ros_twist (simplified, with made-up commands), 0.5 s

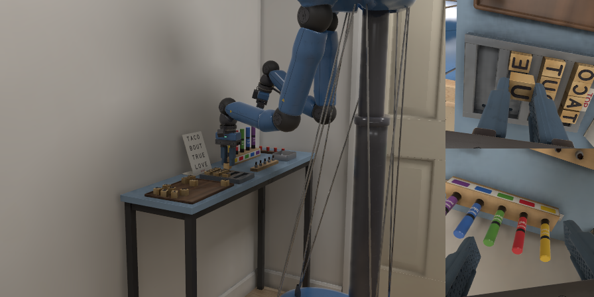R 372 -357 224, 29 -14 -95, -13 97 -19, 94. L 431 -42 74, 0 1 -100, 96 -29 0, 25. Base. Camera -67 2035 531, 24 -95 -18, -97 -24 0

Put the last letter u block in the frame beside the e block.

right_twist: {linear: {x: 0.000, y: 0.000, z: 0.000}, angular: {x: 0.00, y: 0.00, z: 0.00}}
right_gripper: {position: 0.094}
left_twist: {linear: {x: -0.010, y: -0.014, z: -0.015}, angular: {x: 0.00, y: 0.00, z: 0.01}}
left_gripper: {position: 0.000}
cmd_vel: {linear: {x: 0.000, y: 0.000}, angular: {z: 0.000}}
